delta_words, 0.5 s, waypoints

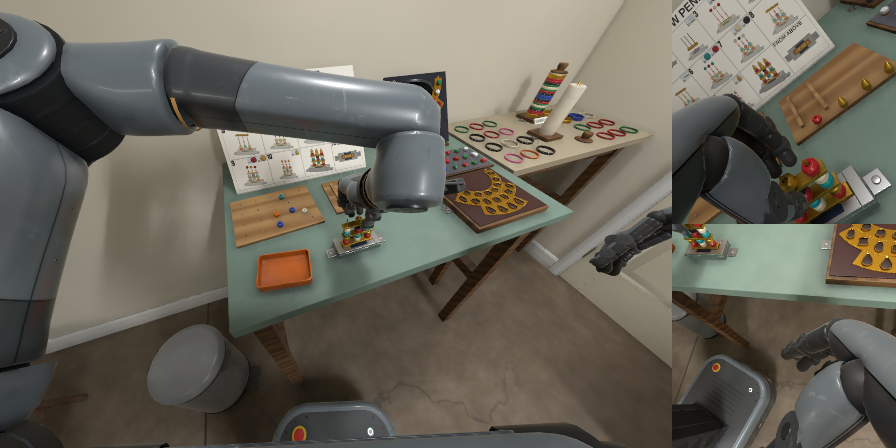R 426 254 150, -44 65 -62, -28 56 78, 96, tips 17 -13 122, 29 106 123, 6 107 125, -18 107 121. L 50 322 329, -4 99 10, 35 11 -93, 24, tips 17 -27 124, 25 -67 125, 6 -67 125, -13 -40 66. Base. Head -2 46. Camera 1268, 0 72 69, 100 0 0

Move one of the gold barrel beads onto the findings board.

R right 0 L near 1 close 11t500494500i499505500m500505500r500500500 B500500500
